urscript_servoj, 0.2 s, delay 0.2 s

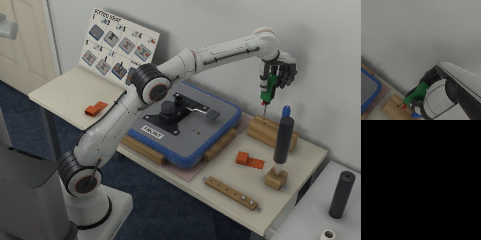R joints 38 39 52 1 63 -50, 726 -427 267, 2 -4 -100, 98 -20 2, 35, tips 30 39 176, 30 96 178, 5 94 178, -18 89 173, -39 92 155. Torso joints 420. Base. Camera -748 -687 1298, 71 30 -64, 40 -92 0
servoj([0.6627, 0.6875, 0.9094, 0.0195, 1.1020, -0.8788])
rq_move(190)
set_thumb([0.030, 0.039, 0.176])
set_index([0.030, 0.096, 0.178])
set_middle([0.005, 0.094, 0.178])
set_ring([-0.018, 0.089, 0.173])
set_little([-0.039, 0.092, 0.155])
set_torso([0.420])
set_base([0.000, 0.000, 0.0000])

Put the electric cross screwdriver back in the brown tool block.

servoj([0.6613, 0.6797, 0.9365, 0.0344, 1.0574, -0.8665])
rq_move(218)
set_thumb([0.031, 0.072, 0.165])
set_index([0.028, 0.076, 0.172])
set_middle([0.006, 0.084, 0.174])
set_ring([-0.018, 0.090, 0.173])
set_little([-0.039, 0.093, 0.155])
set_base([0.000, 0.000, -0.0001])
